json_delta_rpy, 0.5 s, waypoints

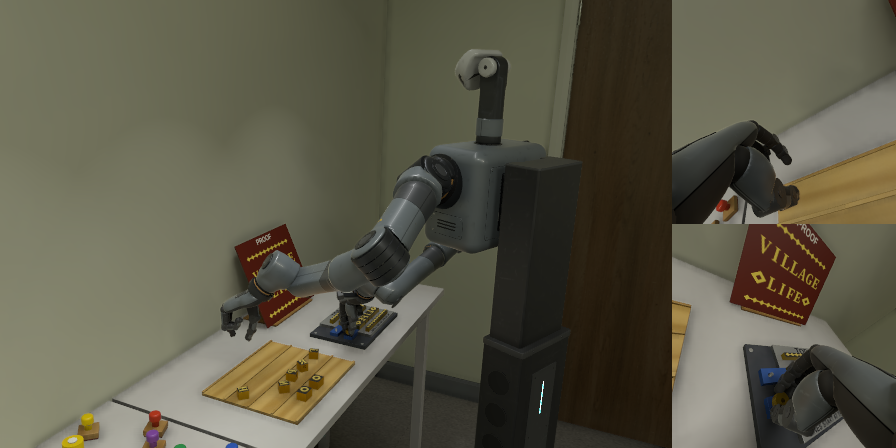R 365 163 844, 1 0 -100, 94 -33 1, 16, tips 17 30 123, 25 60 126, 6 64 125, -14 43 56. L 366 531 933, 3 1 -100, -79 -61 -3, 16, tips 16 -24 123, 25 -68 125, 6 -44 75, -13 -40 66. Base. Camera -854 1256 1613, 73 -62 -27, -64 -77 2

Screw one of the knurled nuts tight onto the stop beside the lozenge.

{"right": {"position": {"x": -3.9, "y": -0.3, "z": 0.1}, "rotation": {"roll": -0.7, "pitch": -0.2, "yaw": -12.4}, "grip": 0.29, "thumb": {"thumb_x": -0.9, "thumb_y": -7.3, "thumb_z": 0.0}, "index": {"index_x": 1.3, "index_y": 10.7, "index_z": -1.3}, "middle": {"middle_x": 0.0, "middle_y": 6.5, "middle_z": -0.7}, "ring": {"ring_x": 0.0, "ring_y": -1.0, "ring_z": 4.0}}, "left": {"position": {"x": -0.1, "y": -0.6, "z": 0.5}, "rotation": {"roll": 0.0, "pitch": -0.1, "yaw": 0.0}, "thumb": {"thumb_x": -0.1, "thumb_y": -0.1, "thumb_z": 0.0}, "index": {"index_x": -0.2, "index_y": -0.1, "index_z": 0.0}, "middle": {"middle_x": 0.0, "middle_y": 0.1, "middle_z": -0.4}, "ring": {"ring_x": -0.1, "ring_y": -0.3, "ring_z": -0.2}}}
